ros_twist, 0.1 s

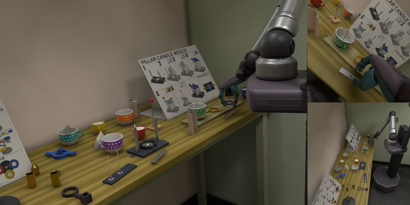R 280 -285 59, 0 0 -100, 97 -24 0, 29, tips 15 25 124, 24 68 125, 7 69 125, -10 40 66, -21 39 59. Base. Camera -2 1327 590, 36 -89 -29, -93 -35 -10

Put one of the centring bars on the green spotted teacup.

twist: {linear: {x: -0.006, y: 0.000, z: -0.010}, angular: {x: 0.02, y: -0.01, z: -0.04}}
gripper: {position: 0.029}
thumb: {thumb_x: 0.000, thumb_y: 0.000, thumb_z: 0.000}
index: {index_x: 0.000, index_y: 0.000, index_z: 0.000}
middle: {middle_x: 0.000, middle_y: 0.000, middle_z: 0.000}
ring: {ring_x: 0.000, ring_y: 0.000, ring_z: 0.000}
little: {little_x: 0.000, little_y: 0.000, little_z: 0.000}
cmd_vel: {linear: {x: 0.000, y: 0.000}, angular: {z: 0.00}}
